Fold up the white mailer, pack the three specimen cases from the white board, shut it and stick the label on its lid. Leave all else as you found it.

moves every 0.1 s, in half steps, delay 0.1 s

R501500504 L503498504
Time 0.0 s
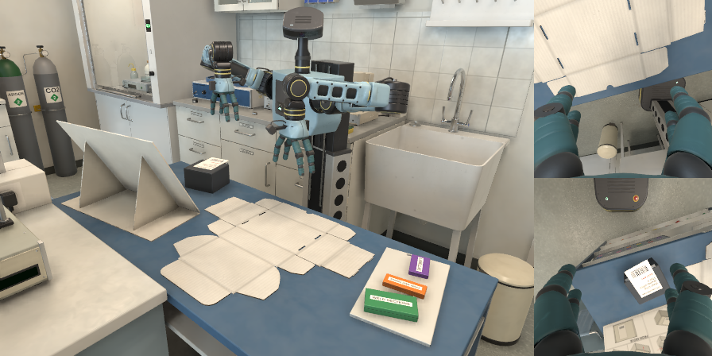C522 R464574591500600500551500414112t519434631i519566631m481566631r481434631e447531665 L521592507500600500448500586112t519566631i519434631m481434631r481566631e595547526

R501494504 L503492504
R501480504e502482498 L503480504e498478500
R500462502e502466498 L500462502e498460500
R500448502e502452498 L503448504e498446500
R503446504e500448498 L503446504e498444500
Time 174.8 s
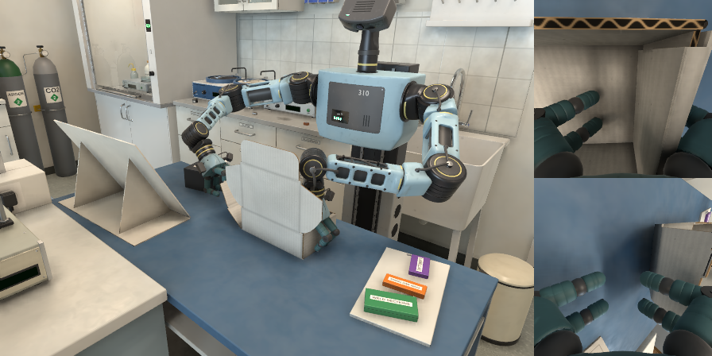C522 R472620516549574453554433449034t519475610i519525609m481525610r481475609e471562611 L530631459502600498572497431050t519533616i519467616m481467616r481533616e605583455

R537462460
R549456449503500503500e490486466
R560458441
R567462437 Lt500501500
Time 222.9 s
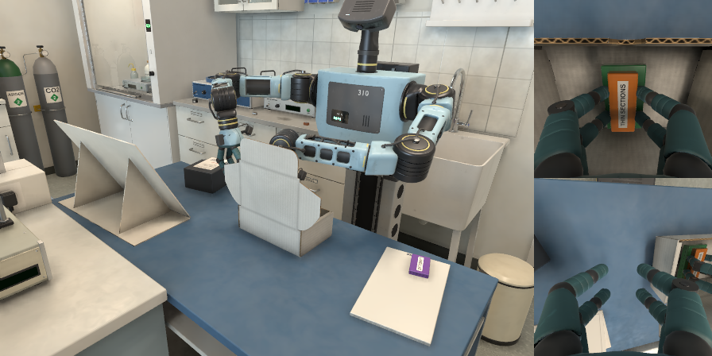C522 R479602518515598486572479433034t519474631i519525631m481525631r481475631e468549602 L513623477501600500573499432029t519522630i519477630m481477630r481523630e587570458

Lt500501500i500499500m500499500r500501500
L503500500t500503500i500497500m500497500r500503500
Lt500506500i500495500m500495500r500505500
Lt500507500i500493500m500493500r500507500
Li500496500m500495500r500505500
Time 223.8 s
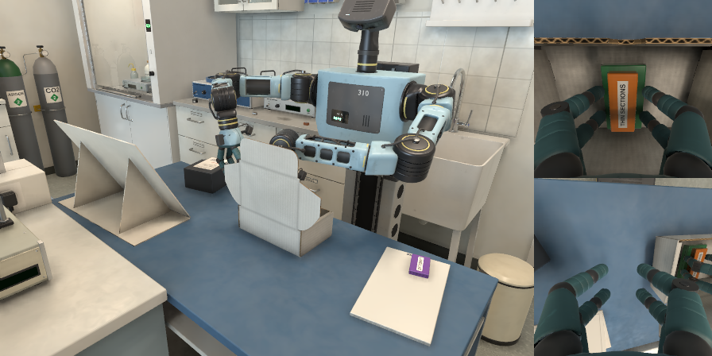C522 R479602518515598486572479433034t519474631i519525631m481525631r481475631e468549602 L513623477501600500573499432045t519531630i519470631m481470631r481530630e587570458

L523412484
L545398466
L576416443
L605444425t500503500i500496501m500497501r500504501
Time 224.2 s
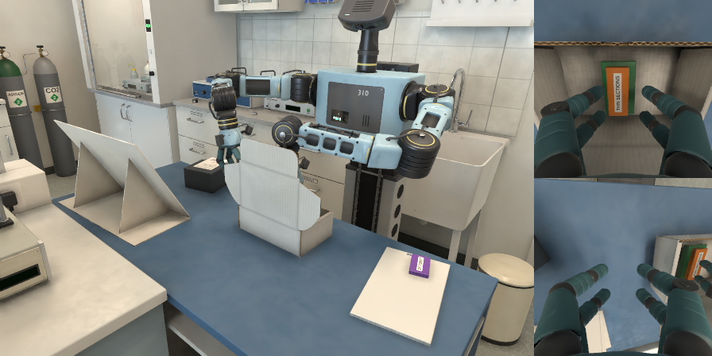C522 R479602518515598486572479433034t519474631i519525631m481525631r481475631e468549602 L515612475500600500573500432045t519531631i519470631m481469631r481530630e589566456

L626470416
L638484413m500497500e639488459
L643492419499498499500r500501500
L646494422499494499500
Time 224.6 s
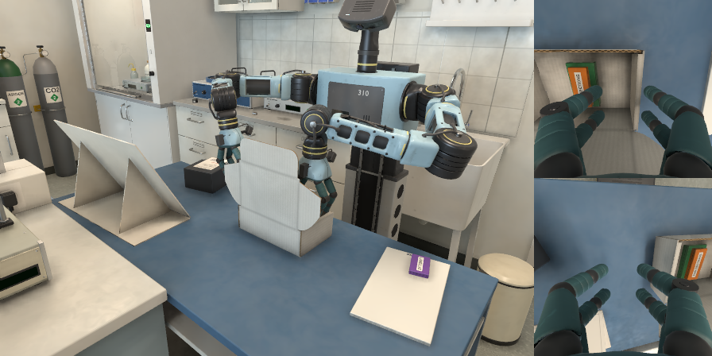C522 R479602518515598486572479433034t519474631i519525631m481525631r481475631e468549602 L532605462500600500573500432050t519533631i519467631m481467631r481533631e607564448

L647496426500488497500
L647496426500482497500
L647496426500476497500
L647496426500472497500
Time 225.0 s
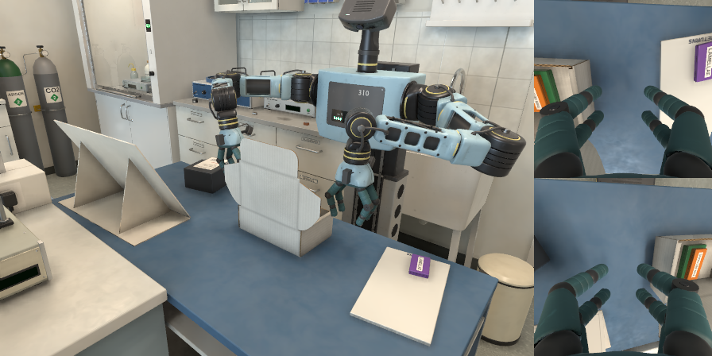C522 R479602518515598486572479433034t519474631i519525631m481525631r481475631e468549602 L555604450499600500576500435051t519533631i519466631m481466631r481534631e631562446

L647496426501470499500
L641496429501470499500
L620496441499474499500
L592496455499480499500
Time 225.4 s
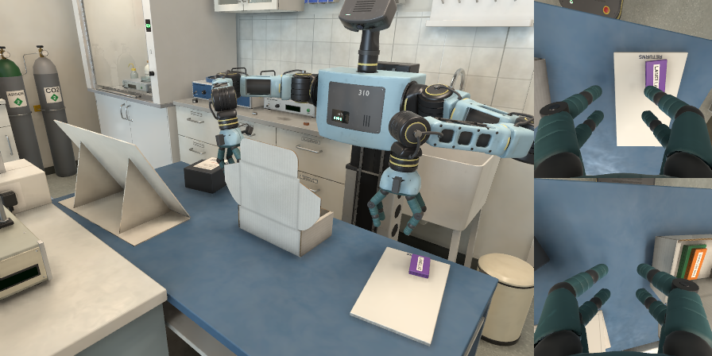C522 R479602517515598486572479433034t519474631i519525631m481525631r481475631e468549602 L577603438499600500585501448051t519533631i519466631m481466631r481534631e653557452

L556496475499488499500
L527498488
hold
hold
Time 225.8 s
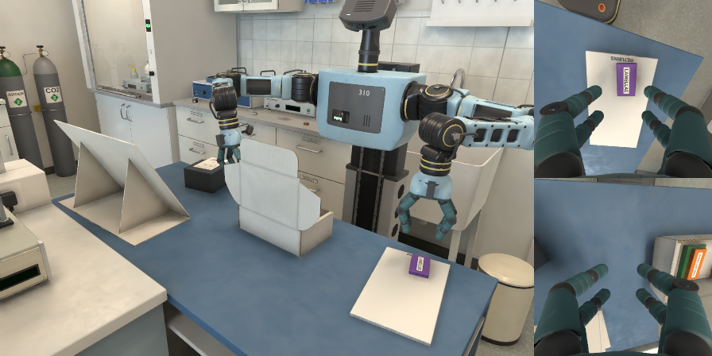C522 R479602517515598486572479433034t519474631i519525631m481525631r481475631e468549602 L589603432500600500590500456051t519533631i519466631m481466631r481534631e662553457

hold
L503502503t500501500r500501500
L503516503t500506500i500494500m500495500r500506500
L504536502
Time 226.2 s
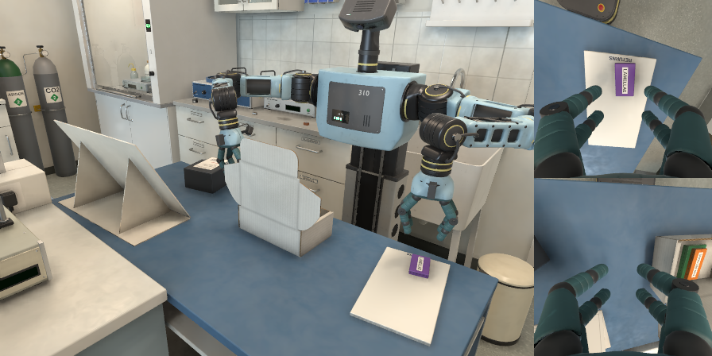C522 R479602517515598486572479433034t519474631i519525631m481525631r481475631e468549602 L589603432500600500590500456052t519534631i519466631m481466631r481534631e662553457

L503560500500498500500r500504500
L504580499
L506592500
L506594500
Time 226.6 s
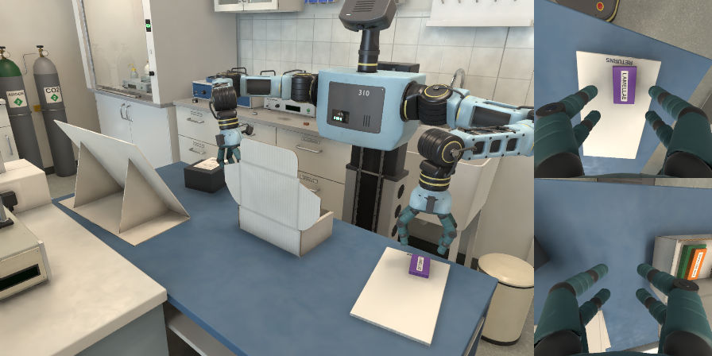C522 R479602517515598486572479433034t519474631i519525631m481525631r481475631e468549602 L590613432500600500590500457062t519539631i519461631m481462631r481539631e662554457

L504578502
L503554503
L503530503
hold
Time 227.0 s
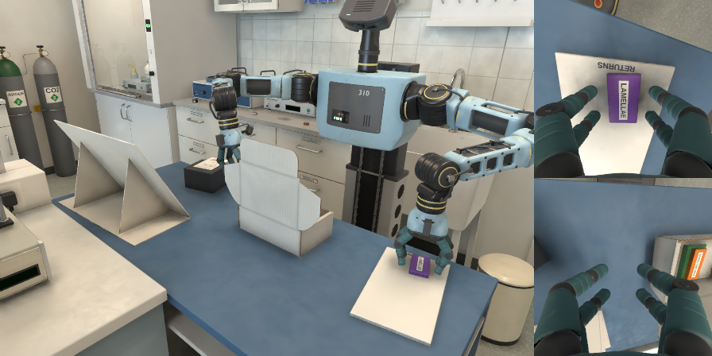C522 R479602517515598486572479433034t519474631i519525631m481525631r481475631e468549602 L590625432500600500590500457062t519539631i519461631m481461631r481539631e661557457

hold
Lt500494500i500506500m500506500r500494500
Lt500488500i500512500m500512500r500488500
Lt500488500m500512500r500488500
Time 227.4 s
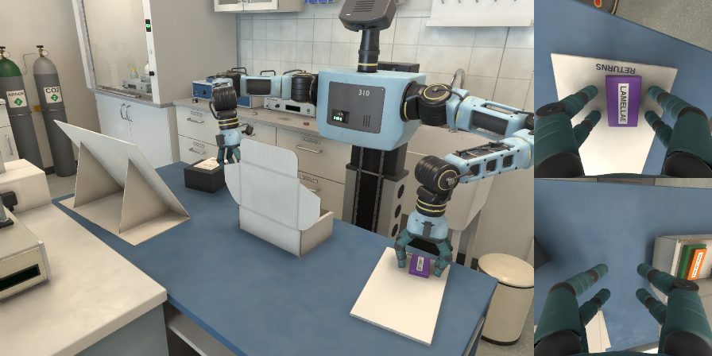C522 R479602518515598486572479433034t519474631i519525631m481525631r481475631e468549602 L590626432500600500590500457058t519536631i519462632m481464631r481536631e661557457

Lt500488500i500512500m500512500r500488500
Lt500494500i500511500m500505500r500494500
Lt500500499i500506500m500499500r500500499
Lt500496498i500506498m500506498r500494498
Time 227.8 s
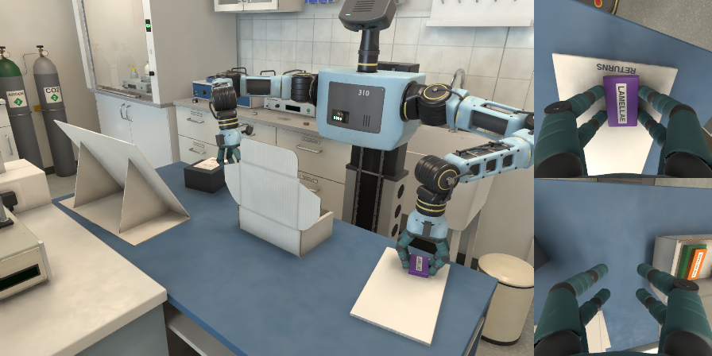C522 R479602518515598486572479433034t519474631i519525631m481525631r481475631e468549602 L590626432500600500590500457039t519526632i519470632m481472632r481527632e662557457

Lt500491498i500512497m500513497r500487497
Lt500487497i500518495m500519495r500482495
Li500519495m500519495r500482495
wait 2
L499472501
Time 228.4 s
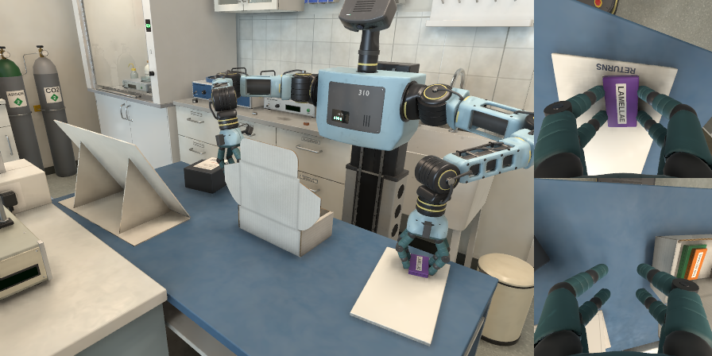C522 R479602518515598486572479433034t519474631i519525631m481525631r481475631e468549602 L590626432500600500590500457037t519524631i519471632m481472631r481525631e662557457

L496444504
L470418517500506500500
L442410535500514500500
L406422552500520500500e428516460
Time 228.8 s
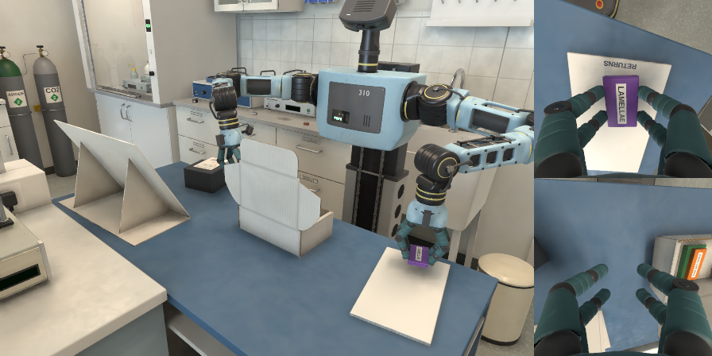C522 R479602517515598486572479433034t519474631i519525631m481525631r481475631e468549602 L588618433500600500590500455037t519524631i519471632m481473631r481525631e661556457

L383442565500526500500e401522452
L368458573500528500500
L364468577500530500500
L361472577500528500500
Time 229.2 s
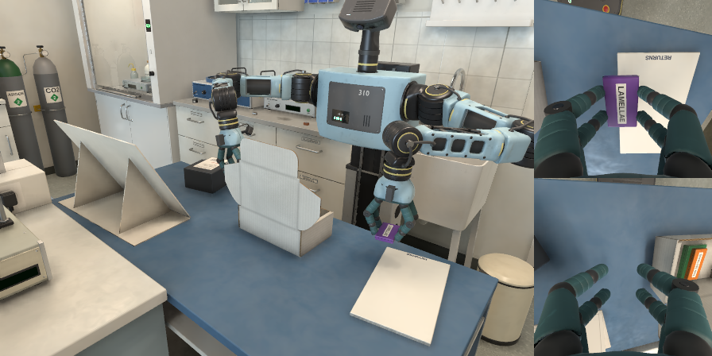C522 R479602517515598486572479433034t519474631i519525631m481525631r481475631e468549602 L573609441500600500584500445037t519524631i519471632m481473631r481525631e649559450

L361476577500524500500
L361484577500518500500
L360490578
L361496580500506503500
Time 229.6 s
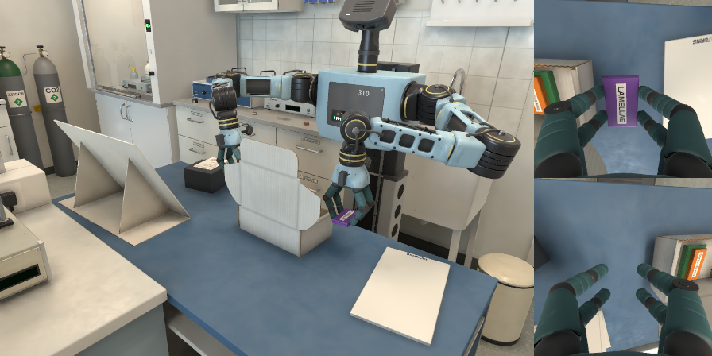C522 R479602517515598486572479433034t519474631i519525631m481525631r481475631e468549602 L551605452501600500575499434037t519524631i519471632m481473631r481525631e625563446

L362500584
L366506588e360498540
L376518590
L399552577
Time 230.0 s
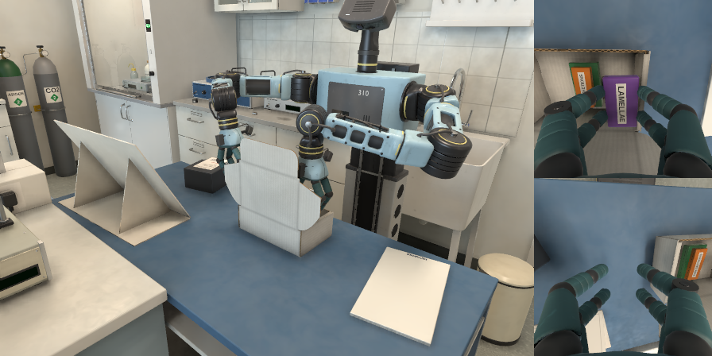C522 R479602518515598486572479433034t519474631i519525631m481525631r481475631e468549602 L526605467501600500574499432037t519524631i519471632m481473631r481525631e602564450

L426582558
L458588534
L481574515
L497546506
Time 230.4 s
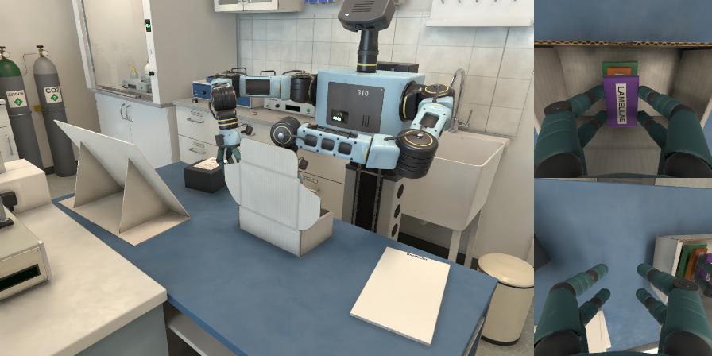C522 R479602518515598486572479433034t519474631i519525631m481525631r481475631e468549602 L514616476501600500574499432037t519524631i519471632m481473631r481525631e588567457

hold
hold
hold
hold
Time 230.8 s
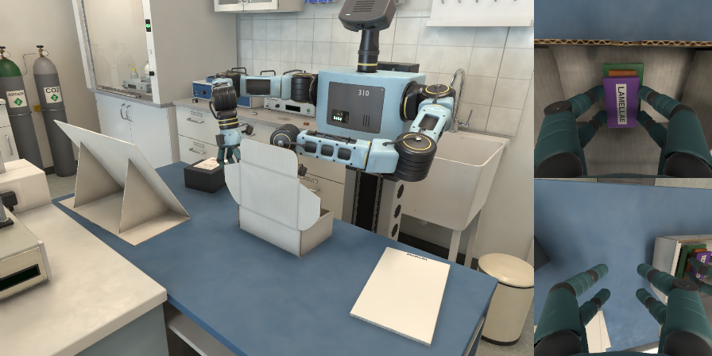C522 R479602518515598486572479433034t519474631i519525631m481525631r481475631e468549602 L513620477500600500574500432037t519524631i519472631m481473631r481525631e587570458

hold
L503500500
hold
hold
hold
L503498500
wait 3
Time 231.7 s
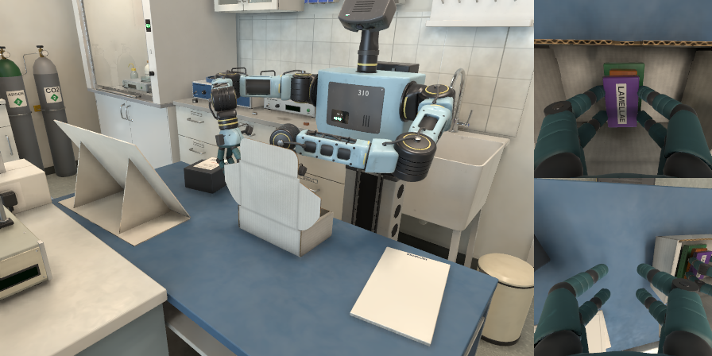C522 R479602518515598486572479433034t519474631i519525631m481525631r481475631e468549602 L513619477500600500574500432037t519524631i519471631m481473631r481525631e587570458

hold
Lt500494499i500509498m500509498r500491498
L503500500t500501500i500501500m500501500r500501500
Lt500502500i500498500m500498500r500502500
Lt500504500i500496500m500496500r500504500
Lt500507500i500494500m500494500r500506500
hold
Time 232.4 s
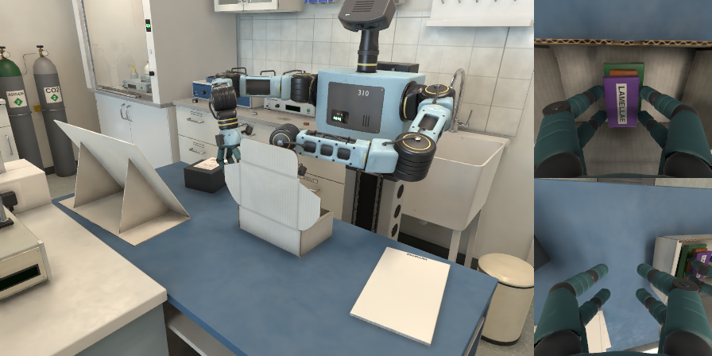C522 R479602518515598486572479433034t519474631i519525631m481525631r481475631e468549602 L513620477500600500574500432042t519527631i519469631m481470631r481528631e587570458

Li500499500m500498500r500503500
Lt500501500i500501500
L503486500m500501500
L504464499
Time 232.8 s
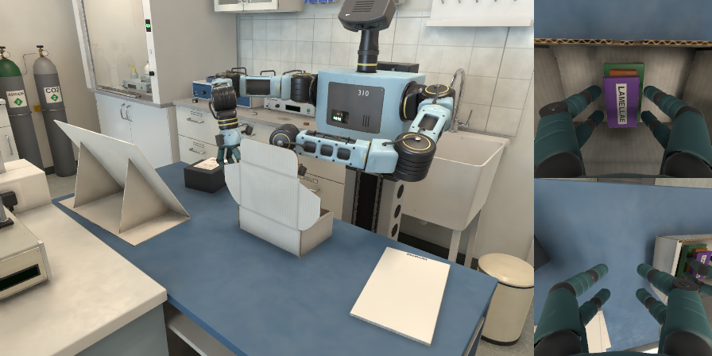C522 R479602518515598486572479433034t519474631i519525631m481525631r481475631e468549602 L513620477500600500574500432051t519533631i519466632m481466631r481532631e587570458

L519438488
L544418468
L576420443t500495500i500505500m500505500r500495500
L605442422501500501500
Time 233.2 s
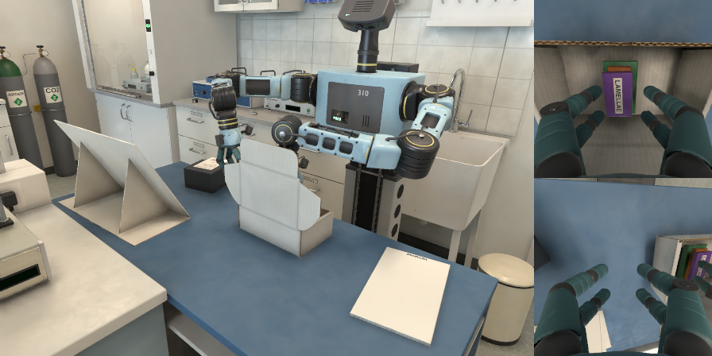C522 R479602518515598486572479433034t519474631i519525631m481525631r481475631e468549602 L515612475500600500574500432050t519533631i519466632m481467631r481532631e589567456

L627466410506500503500t500495500i500505500m500505500r500495500
L637480406510500507500t500499500i500502500m500501500r500499500
L641484405515500513500t500494499i500510498m500509498r500491498
L644486405516500518500t500498500i500503500m500503500r500498500e682488487
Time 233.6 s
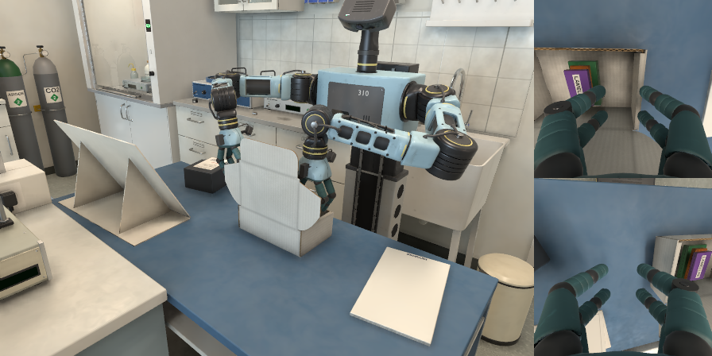C522 R479602518515598486572479433034t519474631i519525631m481525631r481475631e468549602 L529605464498600501574502432041t519528631i519471632m481472631r481528631e608565448

L633486415518500519500t500495499i500508498m500508498r500492498e667478501
L610488431515500516500t500501500i500499500m500499500r500502500
L578492452
L543494473505500506500m500497501r500503501
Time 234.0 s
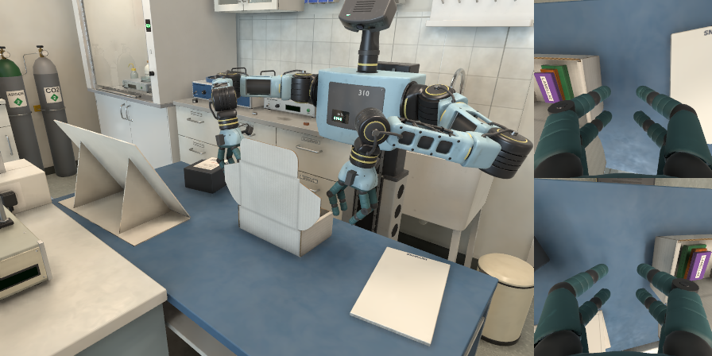C522 R479602518515598486572479433034t519474631i519525631m481525631r481475631e468549602 L552602448487599511573517433030t519524631i519478630m481478630r481522630e635563447

hold
hold
hold
hold
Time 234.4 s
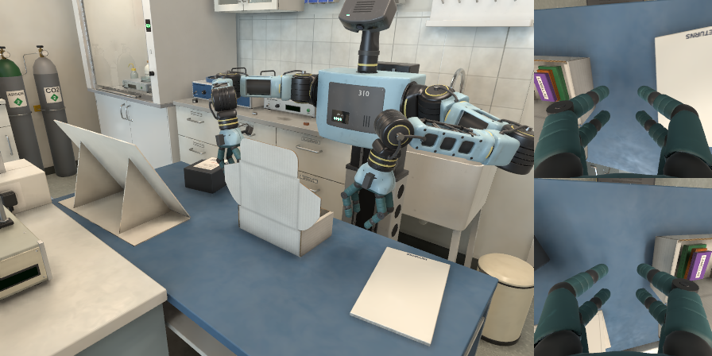C522 R479602517515598486572479433034t519474631i519525631m481525631r481475631e468549602 L557602445484598514572521434034t519525631i519475631m481475631r481525631e641562448

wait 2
R501496501 L501496501
R501488501e499488499 L501488501e496490498
R501474501e499476499 L501476501e496478498
R503460503e499464499 L501460501e494466500
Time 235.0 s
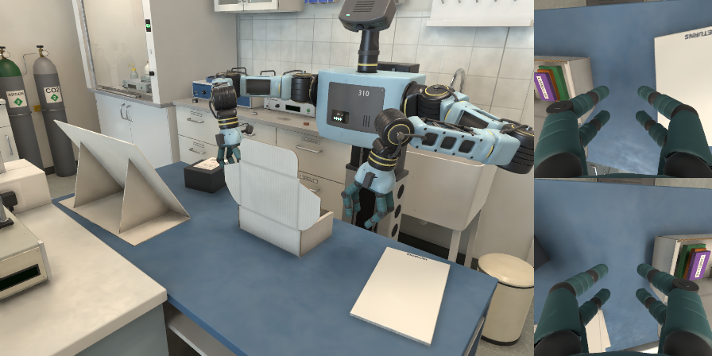C522 R479601517515598486572479433034t519474631i519525631m481525631r481475631e468549602 L558601445485598514572520434034t519525631i519475631m481475631r481525631e641561448

R503444503e499452499 L501446501e494454500
R503434503e500444497 L501434501e494444500
R501432501e500438497 L501432501e496438498
R501440501e500442497 L501440501e496442498
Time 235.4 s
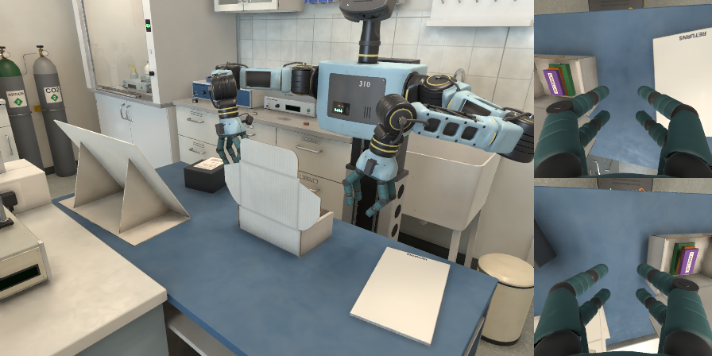C522 R479592518515598486572479433034t519474631i519525631m481525631r481475631e468542602 L558592445485598514572520434034t519525631i519475631m481475631r481525631e641555448

R501446501e500446497 L501446501e496448498
R501454501e500454497 L501454501e497454500
R501450501e500452497 L501450501e497452500
R500448503e500450497 L501446504e497450500
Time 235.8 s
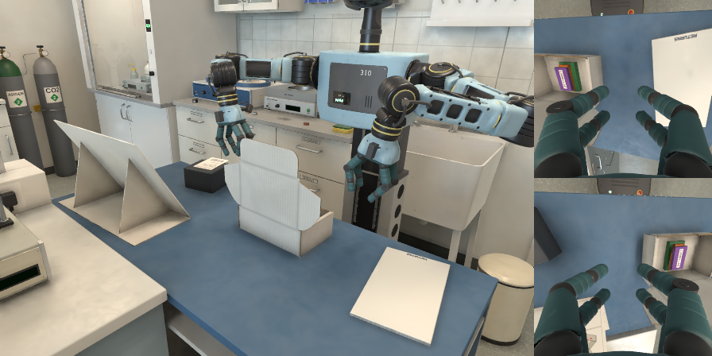C522 R479584518515598486572479433034t519474631i519525631m481525631r481475631e468533602 L558584445485598514572520434034t519525631i519475631m481475631r481525631e641546448

R501446501e499446499 L501446504e496448498
R501452501e500452497 L503452503e497452500
R501450501e500450497 L501452501e497450500
R501446501e500448497 L501446501e497446500
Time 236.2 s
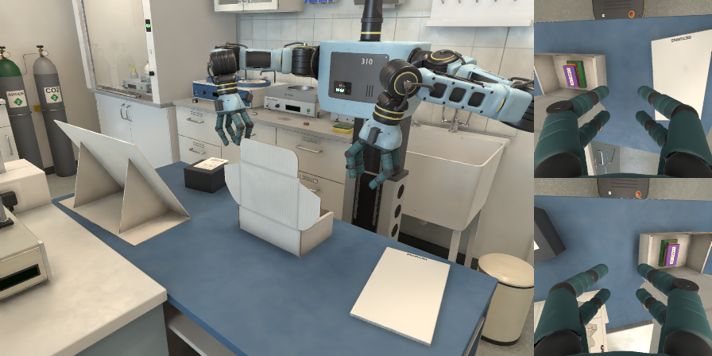C522 R479576518515598486572479433034t519474631i519525631m481525631r481475631e468525602 L558576445485598514572520434034t519525631i519475631m481475631r481525631e641538448

R501444501e499444499 L501444501e496444498
R501446501e499448499 L501446501e496448498
R501450501e499452499 L501450501e496452498
R500452503e499454499 L501452501e496454498
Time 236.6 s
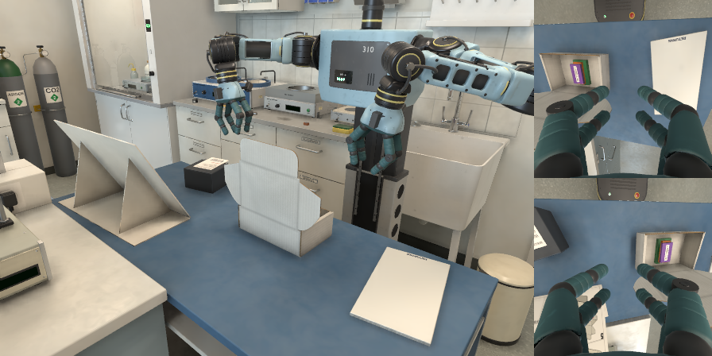C522 R479567517515598486572479433034t519474631i519525631m481525631r481475631e468517602 L558568445485598514572520434034t519525631i519475631m481475631r481525631e641529448

R501456501e499456499 L501454501e497458500
R501462501e499456499 L501460501e497456500
R503472503e499464499 L503472503e499464501
hold
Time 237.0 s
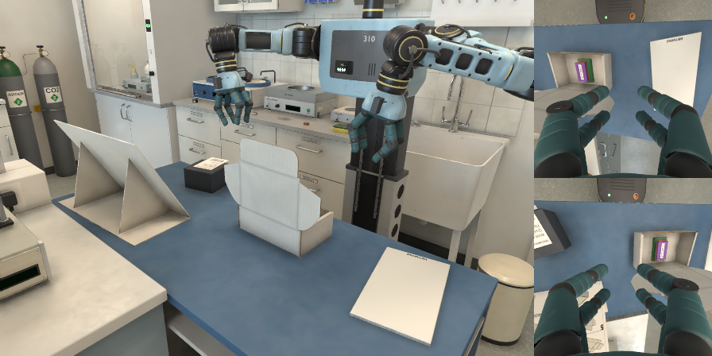C522 R479561517515598486572479433034t519474631i519525631m481525631r481475631e468510602 L557561445485598514572520434034t519525631i519475631m481475631r481525631e641522448

R503494503
hold
hold
hold
L501498501 B505500500
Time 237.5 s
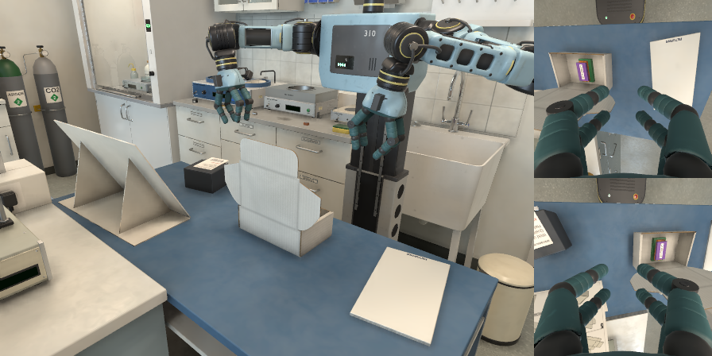C522 R479560517515598486572479433034t519474631i519525631m481525631r481475631e468507602 L558560445485598514572520434034t519525631i519475631m481475631r481525631e641519448

B511500500
B512500500
hold
hold
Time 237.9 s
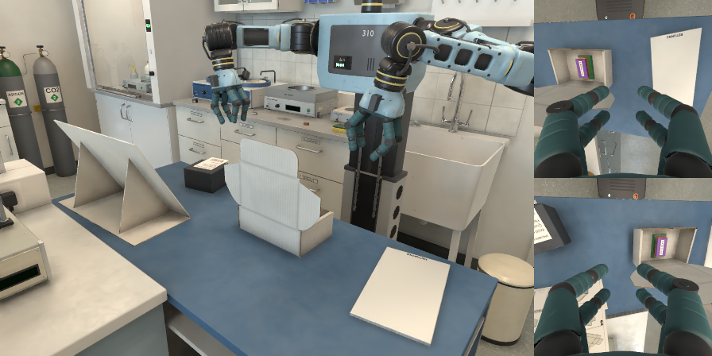C522 R476560514515598486572479433034t519474631i519525631m481525631r481475631e466507599 L555560442485598514572520434034t519525631i519475631m481475631r481525631e638520446

hold
hold
hold
hold
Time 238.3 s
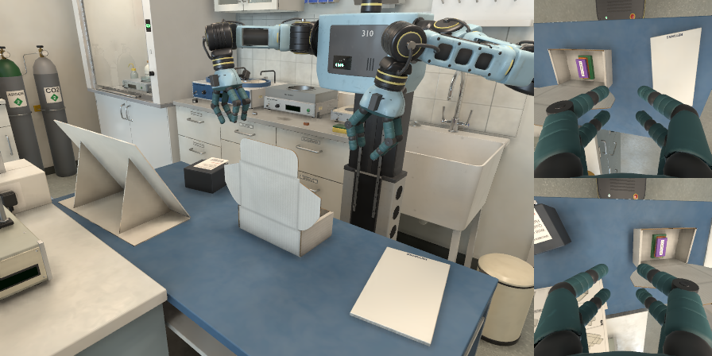C522 R477559515515598486572479433034t519474631i519525631m481525631r481475631e465507600 L556559443484598513572520434034t519525631i519475631m481475631r481525631e639519446

hold
hold
hold
hold
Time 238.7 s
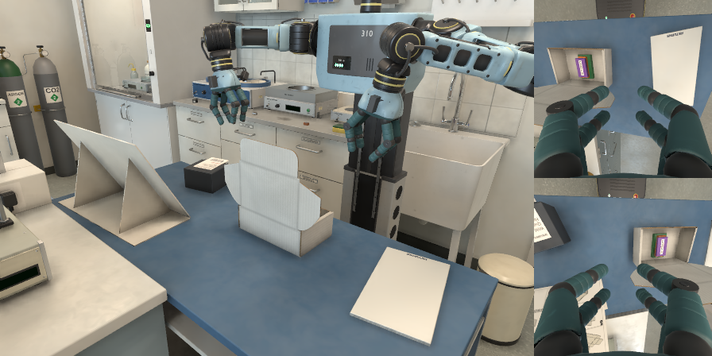C522 R476560514515598486572479433034t519474631i519525631m481525631r481475631e465507599 L555560442485598514572520434034t519525631i519475631m481475631r481525631e638520446

R503502497494488503500t500501500i500498500m500499500r500502500 L497502503496512504500m500501500r500499500
R499508487491472505500t500505498i500493498m500493498r500507498 L486508499494528508500t500495499i500508498m500508498r500492498
R497516473484454509500t500503500i500498500m500497500r500502500 L473516495490546515500t500497500i500502500m500503500r500497500
R496520466480440513500t500505499i500493498m500494499r500507498 L465520494486562521500t500494499i500510498m500509498r500490498
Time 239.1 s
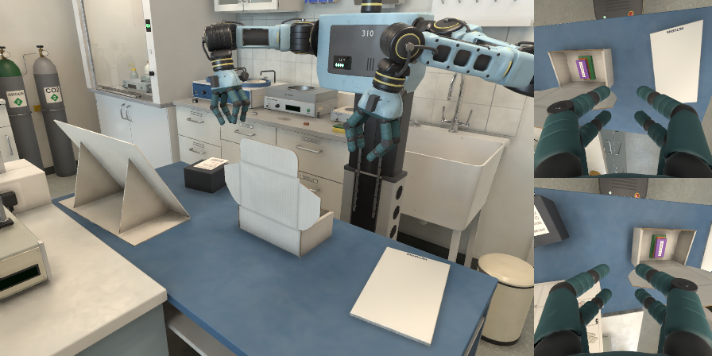C522 R477560514515598485577479440028t519477630i519522631m481522630r481478631e465507599 L554560442483598513566521428029t519523630i519478630m481478630r481522630e638520446

R499522463475430515500t500499501i500501501m500501501r500499501 L461520496484570523500t500501501i500498501m500499501r500501501
R499520463474426516500 L461520496482574525500t500501501
R499522463474424516500t500498501i500503501r500497501 L461520496482576525500i500496501m500496501
R497522462472424517500 L461522496482576525500
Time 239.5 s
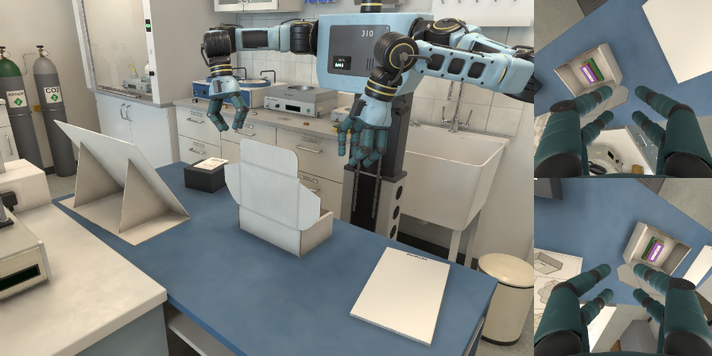C522 R476564507515596478595480475028t519477631i519521631m481522631r481479631e465509597 L547564441476596513532520407028t519522631i519479631m481479631r481521631e636522445

R496522460472424517500e499510482 L459524494482576525500
R494522459472426517500 L459524494481576526500r500501500
R496522460474424516500 L459524494481576526500
R496524460474424516500 L459524494481576526500
